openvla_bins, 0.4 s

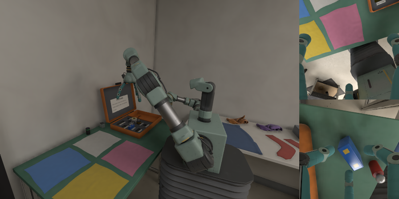R 186 198 1378, -3 96 28, 63 23 -74, 61, tips 0 -39 147, 34 19 146, -33 19 147. L -111 -18 843, -3 96 28, 32 -26 91, 142, tips 0 82 147, 71 -41 147, -71 -41 147. Base. Camera 622, 4 -96 -28

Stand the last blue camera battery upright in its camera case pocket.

128 129 129 128 128 128 110 128 128 128 128 128 128 128 128 128 128 128 128 128 128 128 255 128 128 128 128 128 128 128 128 128 128 128 128
